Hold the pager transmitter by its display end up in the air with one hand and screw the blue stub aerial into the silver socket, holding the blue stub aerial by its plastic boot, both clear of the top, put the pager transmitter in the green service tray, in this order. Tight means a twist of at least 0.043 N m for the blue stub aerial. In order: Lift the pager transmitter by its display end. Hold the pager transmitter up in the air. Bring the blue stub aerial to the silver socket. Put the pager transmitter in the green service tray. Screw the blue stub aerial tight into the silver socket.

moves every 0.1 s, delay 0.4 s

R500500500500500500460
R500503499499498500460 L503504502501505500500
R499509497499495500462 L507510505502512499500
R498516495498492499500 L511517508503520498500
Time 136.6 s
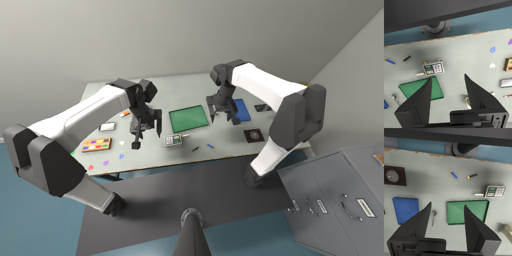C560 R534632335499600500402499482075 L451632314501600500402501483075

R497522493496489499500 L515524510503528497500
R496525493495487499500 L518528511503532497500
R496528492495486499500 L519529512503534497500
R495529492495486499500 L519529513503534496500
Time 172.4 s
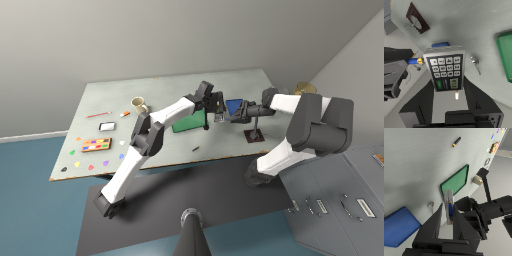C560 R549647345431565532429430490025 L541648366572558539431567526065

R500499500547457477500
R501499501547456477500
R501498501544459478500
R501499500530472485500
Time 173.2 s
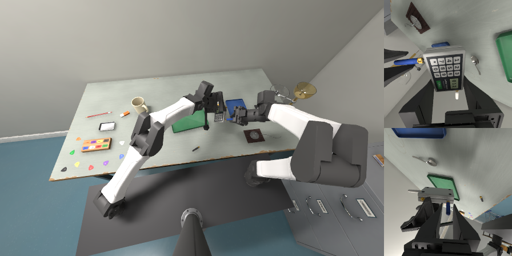C560 R550646347432565533498543410025 L541648366572558539431567526065

R501500501466532517500
R502499503456542522500
R501499502453544522500
R501499502454544522500
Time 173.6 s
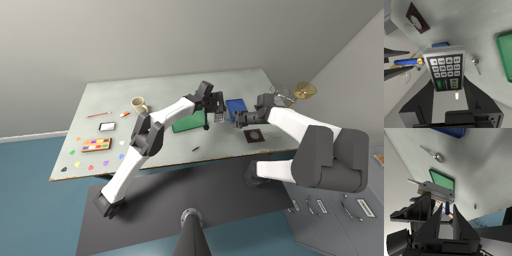C560 R550646347432565533511554416025 L541648366572558539431567526065

R501499503454544522497
R502499503454544522500
R502499504454544522500
R503501503454545522500
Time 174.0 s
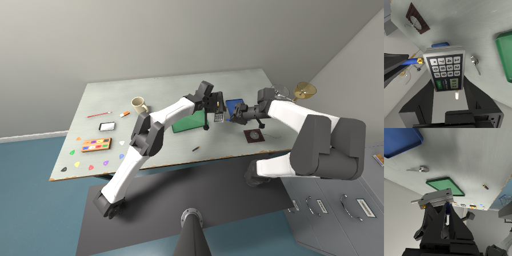C560 R550646346431565533460503409009 L541649366571558539431567526065

R503503502454544521500
R504503502453544521500
R504503502453544521500
R505502502454545521500
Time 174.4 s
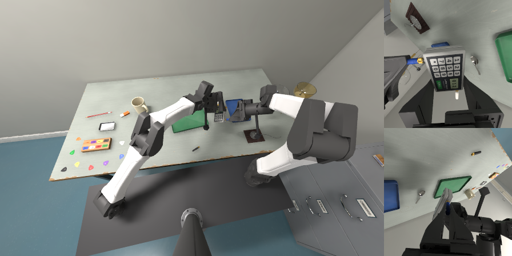C560 R550646345431564532430449451009 L540649366571558539431567526065

R506500503455545520500
R506501503455545521500
R505501504455545521500
R503501503455544520500
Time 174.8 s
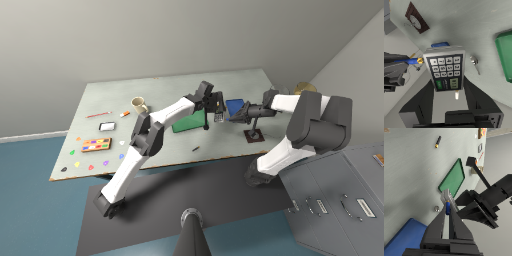C560 R549645345430564532450424542009 L540649366571558540431567526065

R502502502457541518500
R502502501471528512500
hold
hold
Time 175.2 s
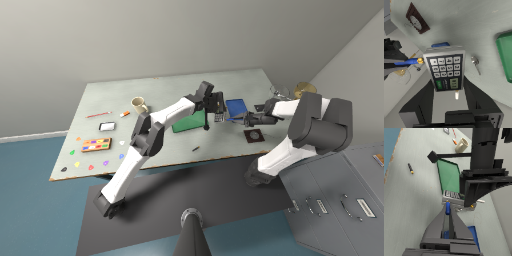C560 R549645345430563533501455589009 L541649366571558540431567526065

hold
R502503500516485490515
R503505500533468481500
R504505501543458476500
